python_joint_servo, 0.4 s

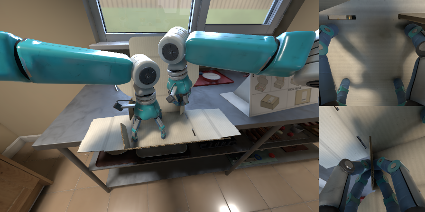R joints 54 21 -58 81 43 -101 44, 486 -141 70, 13 -25 -96, 96 27 6, 2, tips 0 -8 122, 7 0 122, 0 7 122, -8 0 123. L joints 65 10 -79 70 66 -76 -63, 423 -5 14, 0 -1 -100, 71 70 0, 118, tips 0 66 123, 67 0 123, 0 -66 123, -66 0 123. Torso joints 500. Base. Head -7 39. Camera 159 -10 325, 77 -10 -63, -13 -99 0
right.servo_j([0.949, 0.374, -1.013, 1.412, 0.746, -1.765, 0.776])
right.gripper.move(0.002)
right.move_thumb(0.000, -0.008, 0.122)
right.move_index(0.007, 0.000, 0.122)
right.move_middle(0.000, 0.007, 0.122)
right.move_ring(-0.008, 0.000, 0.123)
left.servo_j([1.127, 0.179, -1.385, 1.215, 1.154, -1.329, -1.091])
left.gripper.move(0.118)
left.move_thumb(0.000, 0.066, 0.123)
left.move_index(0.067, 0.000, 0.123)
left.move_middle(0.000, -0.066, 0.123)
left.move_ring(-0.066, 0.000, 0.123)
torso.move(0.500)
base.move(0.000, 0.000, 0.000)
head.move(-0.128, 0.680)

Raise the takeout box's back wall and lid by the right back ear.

right.servo_j([0.795, 0.441, -0.946, 1.594, 0.682, -1.644, 0.953])
right.gripper.move(0.000)
right.move_thumb(0.000, 0.007, 0.112)
right.move_index(-0.015, 0.000, 0.106)
right.move_middle(0.000, -0.018, 0.104)
right.move_ring(0.018, 0.000, 0.104)
left.servo_j([1.111, 0.161, -1.401, 1.173, 1.140, -1.309, -1.089])
left.gripper.move(0.103)
left.move_thumb(0.000, 0.063, 0.123)
left.move_index(0.054, 0.000, 0.126)
left.move_middle(0.000, -0.058, 0.126)
left.move_ring(-0.063, 0.000, 0.123)
torso.move(0.499)
